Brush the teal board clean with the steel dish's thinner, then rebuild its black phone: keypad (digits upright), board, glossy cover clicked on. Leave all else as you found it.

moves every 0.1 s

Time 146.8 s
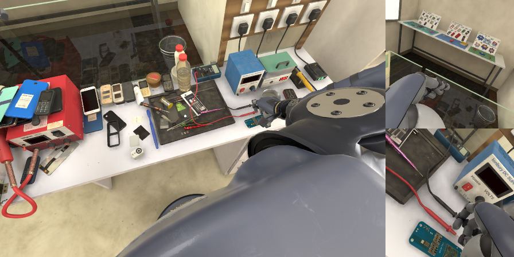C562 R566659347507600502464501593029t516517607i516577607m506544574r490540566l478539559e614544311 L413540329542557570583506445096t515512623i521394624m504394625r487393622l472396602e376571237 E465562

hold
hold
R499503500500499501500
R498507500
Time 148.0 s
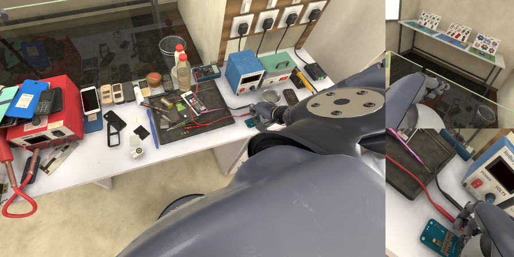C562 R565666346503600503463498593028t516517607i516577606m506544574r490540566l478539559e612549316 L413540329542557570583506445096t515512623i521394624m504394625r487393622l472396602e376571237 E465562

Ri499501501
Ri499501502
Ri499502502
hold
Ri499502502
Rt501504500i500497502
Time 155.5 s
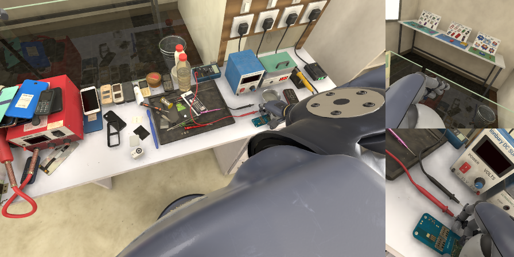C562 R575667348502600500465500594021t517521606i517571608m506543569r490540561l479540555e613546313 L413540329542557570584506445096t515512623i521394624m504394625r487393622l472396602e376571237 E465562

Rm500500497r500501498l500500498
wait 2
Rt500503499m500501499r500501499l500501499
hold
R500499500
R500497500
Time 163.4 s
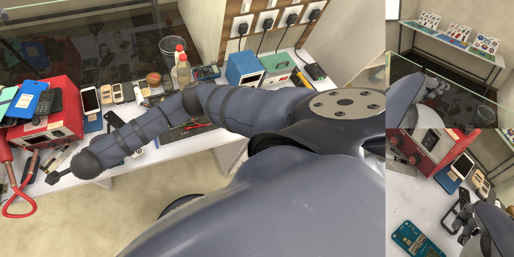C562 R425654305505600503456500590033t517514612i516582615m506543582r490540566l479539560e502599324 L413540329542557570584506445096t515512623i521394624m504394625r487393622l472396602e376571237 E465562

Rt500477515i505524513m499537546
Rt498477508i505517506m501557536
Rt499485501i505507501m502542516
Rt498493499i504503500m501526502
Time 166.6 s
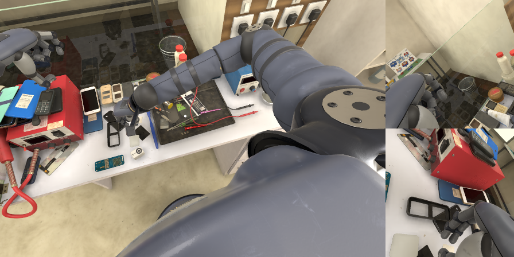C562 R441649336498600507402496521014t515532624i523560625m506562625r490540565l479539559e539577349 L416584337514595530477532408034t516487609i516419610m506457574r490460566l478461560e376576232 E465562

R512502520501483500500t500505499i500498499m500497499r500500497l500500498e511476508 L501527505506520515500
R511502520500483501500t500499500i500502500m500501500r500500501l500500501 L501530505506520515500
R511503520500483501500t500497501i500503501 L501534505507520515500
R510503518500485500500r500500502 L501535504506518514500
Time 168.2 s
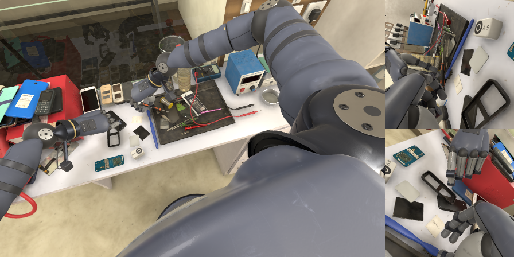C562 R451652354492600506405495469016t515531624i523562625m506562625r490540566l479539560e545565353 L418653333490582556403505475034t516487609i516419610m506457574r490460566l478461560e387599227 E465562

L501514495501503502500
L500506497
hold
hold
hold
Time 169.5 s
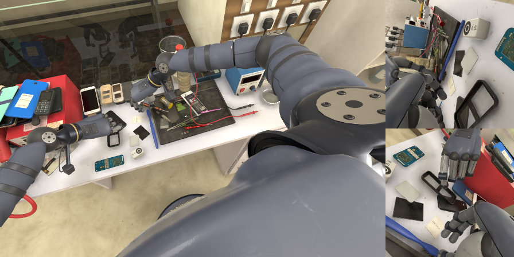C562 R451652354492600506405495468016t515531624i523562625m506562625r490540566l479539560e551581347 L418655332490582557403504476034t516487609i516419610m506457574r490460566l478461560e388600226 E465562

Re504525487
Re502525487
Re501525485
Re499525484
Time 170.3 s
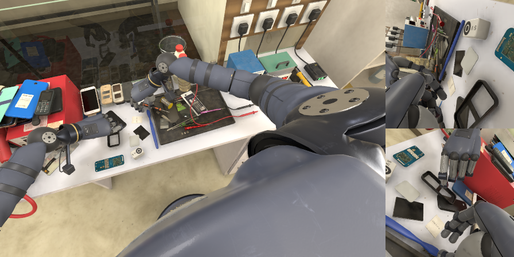C562 R451652354492600506405494468016t515531624i523562625m506562625r490540566l479539560e550604333 L418656332490582557403504476034t516487609i516419610m506457574r490460566l478461560e388601226 E465562

Re489524478
Re486522477
Re485519478
hold
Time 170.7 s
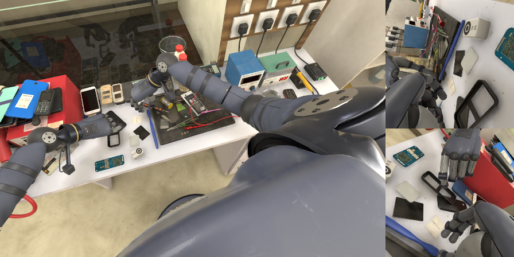C562 R451652354492600506405494468016t515531624i523562625m506562625r490540566l479539560e545614323 L418656332490582557403504476034t516487609i516419610m506457574r490460566l478461560e388601226 E465562

hold
hold
R500506500 L501504500
R501512500 L501509500500501500500
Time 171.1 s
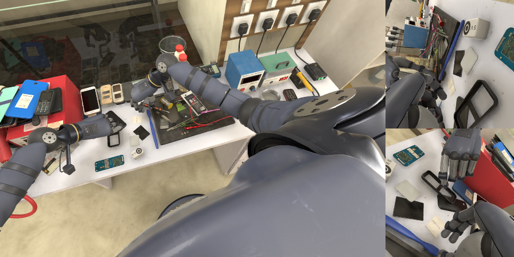C562 R451653354492600506405495468016t515531624i523562625m506562625r490540566l479539560e544614322 L418657332490582557403504476034t516487609i516419610m506457574r490460566l478461560e389601226 E465562

R501514500 L500515500
R500513500 L501517500
R499510500 L501516500
R499507499 L500512500e502502502
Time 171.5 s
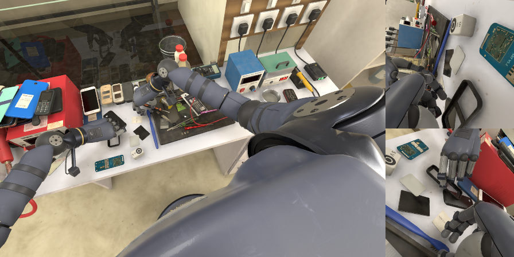C562 R451659354492600506405495468016t515531624i523562625m506562625r490540566l479539560e544615321 L419663332490582557403504477034t516487609i516419610m506457574r490460566l478461560e391604227 E465562

R497504498500498500500 L500507500
R495503498500496500500 L500504500
R495505498499495500500t500501500
R497506498499496500500
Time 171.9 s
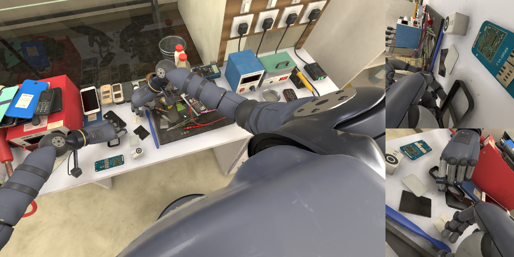C562 R450660354492600505407495464016t515531624i523562625m506562625r490540566l479539560e541615322 L419666333490582557403504477034t516487609i516419610m506457574r490460566l478461560e392604227 E465562

R498504499500498500500
R499504499
hold
hold
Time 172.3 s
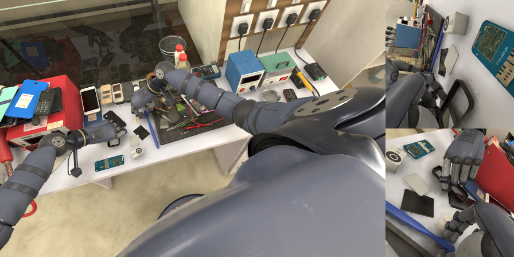C562 R449662353492600505408495462016t515532624i523562625m506562625r490540566l479539560e541615321 L419665333490582557403504477034t516487609i516419610m506457574r490460566l478461560e392604227 E465562

hold
R500500500
hold
hold
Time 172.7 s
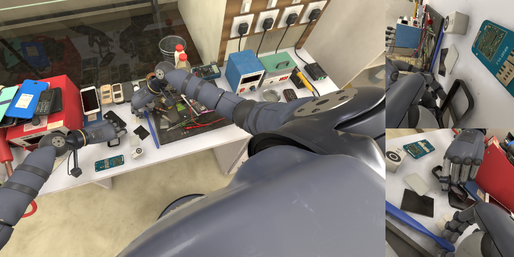C562 R449662353492600505408495462016t515532624i523562625m506562625r490540566l479539560e541615321 L419666332490582557403504477034t516487609i516419610m506457574r490460566l478461560e392604227 E465562

hold
hold
hold
hold
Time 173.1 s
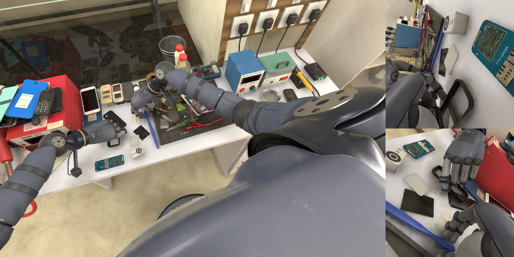C562 R449662353492600505408495462016t515532624i523562625m506562625r490540566l479539560e541615321 L419666332490582557403504477034t516487609i516419610m506457574r490460566l478461560e392604227 E465562

hold
hold
hold
hold
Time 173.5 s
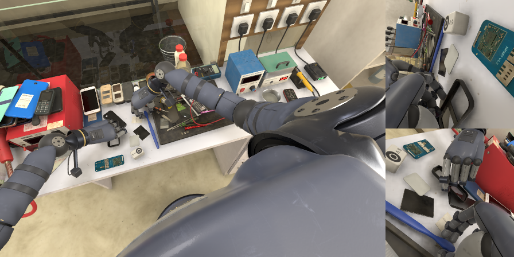C562 R449662353492600505408495462016t515532624i523562625m506562625r490540566l479539560e541615321 L419666332490582557403504477034t516487609i516419610m506457574r490460566l478461560e392604227 E465562

hold
hold
hold
Rt500505500i500495500m500496501 Lt501495498i501506498
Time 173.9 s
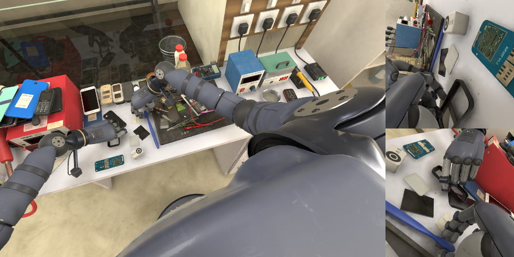C562 R449662353492600505408495462016t515532624i523562625m506562625r490540566l479539560e541615321 L419666332490582557403504477034t516487609i516419610m506457574r490460566l478461560e392604227 E465562

Lt501494497
Rt500505500i500494500m500495500 Lt501495498
Rt500502499i500498499m500498499 Lt499501500i499498500
Rt501509497i499496498m500496498r500500499l500500499 Lt499498500i500502499m500500499r500500499l501500499
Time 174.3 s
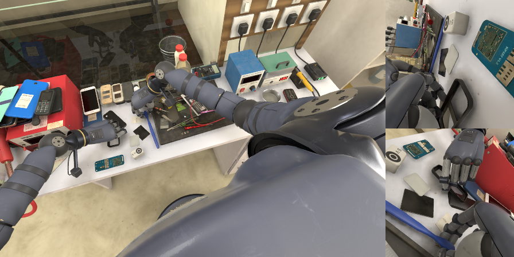C562 R449662353492600505408495462010t515534625i524558626m506559626r490540566l479539560e541615321 L419666332490582557403504477028t516483607i516423609m506457574r490460566l478461560e392604227 E465562

Rt501516494i499494497m500494496r500500497l501500497 Lt500494500i501507498m500500497r500500497l501500497
R500499500t502519493i498492497m500493496 L500499500t501491499i501509498m500500497
R500494500m500492496r500500497l501500497 L500496500m500500497r500500497l501500497
R501487500t502516494r500500497l500500497 L500493499t501489497i501510497m500500497r500500497l501499497
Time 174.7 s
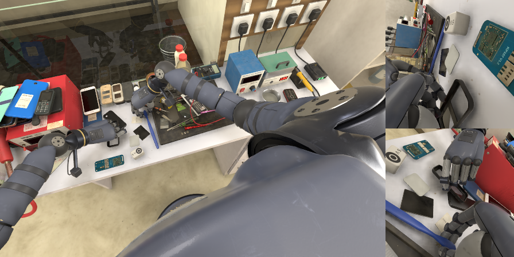C562 R449661353492600505408495462008t515536624i523559625m507559625r491540563l479539557e541615321 L419665332490582557403504477026t516482607i516425608m506457571r490460563l479461557e391604227 E465562

R505481499i499491497m499492497 L500491499500499500500m500500497
R512478499r499500497l500500498 L499490498500495500500m500500497r500500497l500500498
R525481498r499500497l500501498e522500499 L499492497499490500500m500500497r500499497l500500498
R537485497 L499495495499486500500
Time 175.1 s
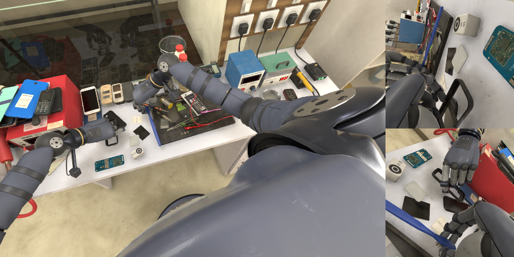C562 R455652353492600505408495462008t515536624i524559625m506559625r490540559l479539554e547614322 L418661332486582555405504469025t516481607i516424608m506457567r490460559l479460554e389602225 E465562

R547490497 L499497495500484501500m500500497r500499498l500499498
R552493498r500501498l500501498 L499499494500482501500
R553495498499501500500 L498499494500481500500
R551495498498503501500 L497499495500481500500m500499499r500499499l500499499
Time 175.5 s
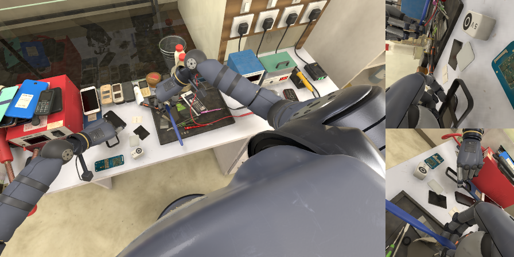C562 R477649352492600505407494463007t515536624i524559625m506559625r490541557l478541551e568612319 L417660329471582549416503445025t516481607i516424608m506457564r490459557l478459552e390604219 E465562

R549495498497508501500r500502499l500501499 L498500495500481500500
R547496499497512502500 L497500495500481501500
R545497500496515503500e541489474 L497500495499481501500m500499499r499499499
R544498500495517503500e537489471 L497501495499480501500
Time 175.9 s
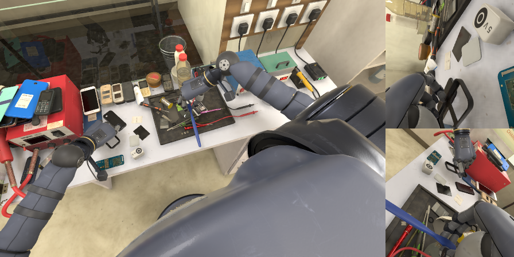C562 R498647351488599502403489480007t515536624i524559625m506559625r490542556l478542551e588606309 L415660326458583538435502424026t516481607i516424608m506456563r490458556l478459551e399614214 E465562

R544498500494518502500e534487469 L497502495500480501500
R544498501495518503500 L497501495500481501500
R543499502495518503500 L497502495499481501500
R543500502495518503500 L497503496499481501500
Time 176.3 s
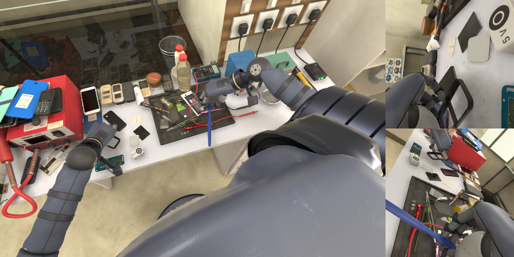C562 R518646351483599498402484509007t515536624i524559625m506559625r490542556l478542551e602601294 L413661324449583523461502408026t516481607i516424608m506455562r490458556l478459551e412622213 E465562

R544500502495517503500 L497502496499481501500
R544500503495517503500 L497502496499481501500
R544500504495518502500 L497503496499481501500
R544500504494518502500 L497504496499481500500e515505510
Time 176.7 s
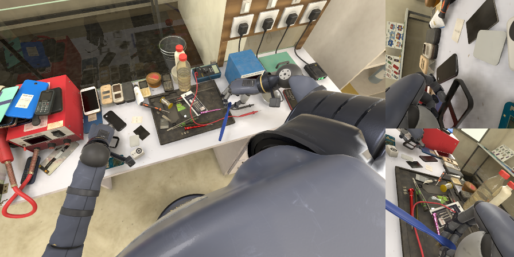C562 R537646353478597496409480536007t515536624i524559625m506559625r490542556l478542551e607599279 L411662321444582506489500401026t516481607i516424608m506455562r490458556l478459551e424627216 E465562

R543501505494518503500 L497503496499481500500e502500513
R542502507495518503500 L497503497499483501500e499498514
R543502508495517503500 L497504497500485501500
R543502509495517503500 L498505498500488501500
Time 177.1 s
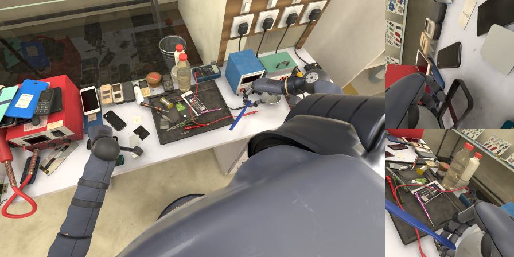C562 R557646355471596495424480561007t515536624i524559625m506559625r490542556l478542551e608598269 L410664319444582491516500401026t516481607i516424608m506455562r490458556l478459551e426627220 E465562

R542503511495518503500 L499506499499493500500
R541504514495518503500 L500506499
R539504517495518503500 L500505500
R536504521496517502500 L500504500500500501500
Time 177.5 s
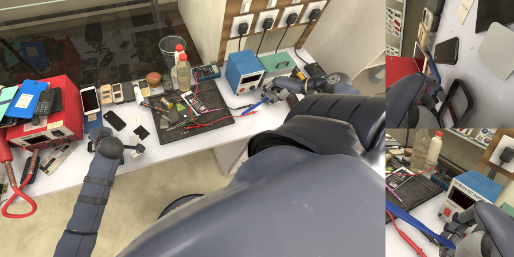C562 R575647362465593497445482581007t515536624i524559625m506559625r490542556l478542551e608599267 L410666318444582487522499402026t516481607i516424608m506455562r490458556l478459551e428627222 E465562

R532506525496515502500
R526506526497512502500
R517504521498508501500
R509503514499504500500
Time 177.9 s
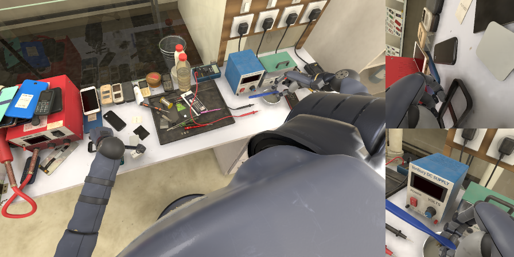C562 R586650372461592499461485591007t515536624i524559625m506559625r490542556l478542551e607599274 L410666318444582487522500403026t516481607i516425608m506455562r490458556l478459551e428627222 E465562

R504501507
hold
hold
R499504499500501499500t501515495r500501500 Lt500491497i501509497r500499500
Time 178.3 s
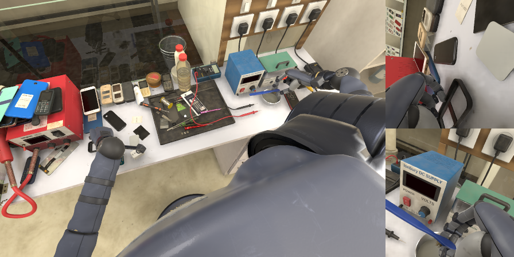C562 R587650374461592499462485591007t515536624i524559625m506559625r490542556l478542551e607599276 L410666318444582487522500402026t516481607i516424608m506455562r490458556l478459551e428627222 E465562

R500510499 Lt500496499i501504499
R500515499500501500500 Lt500501500i500500501r500501500
R500517499500502500500 Lt499502500i500499500r500501500
R501516499 L499497500t500503501i500497500
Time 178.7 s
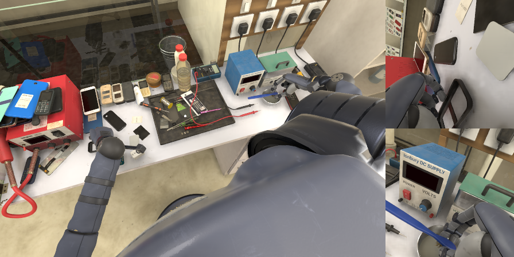C562 R587656374462592500464486592008t515536624i524558625m506559625r490543556l478542551e605602276 L410666318444582487522500402028t516483607i516424608m506455562r490458556l478459551e428627222 E465562

R500513499e498502502 L499492500500500499500t499503503i499496502
R500509500 L500487499501500496500e493498499
R500506500 L500485496502499493500t500501501m500501504r500500503l500500502e487497496
L499487493503499489500m500502507r500501504l500501503e487497491
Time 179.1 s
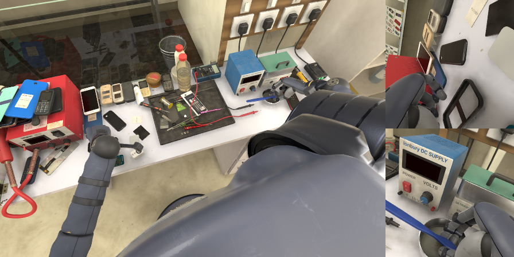C562 R587660374462592500464485592007t515536624i524558625m506559625r490543556l478542551e604603277 L410662318449585488523500403033t515486610i515420610m506455563r490458557l478459551e425626221 E465562

L499490490504499485500m500501509r500501507l501502506
L500492489504499483500t500501500
L500493489505499482500m500500505r500501504l500500503
L500495488505499482500r500500502l500500502
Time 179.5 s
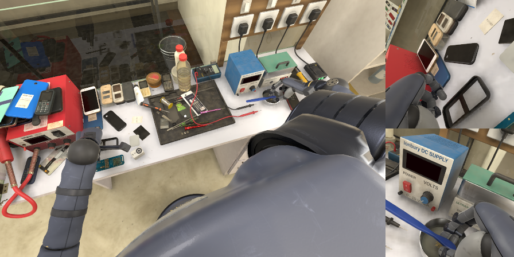C562 R587661374462592500464486592007t515536624i524558625m506559625r490543556l478542551e604603277 L411658313472596494524501403033t516486609i515419610m506457572r490460564l478460557e422626214 E465562

L500496488505499482500r500500502l500500502
L500497488504499482500i500501499
L500498488504499482500r500500501
L500500487505499482500
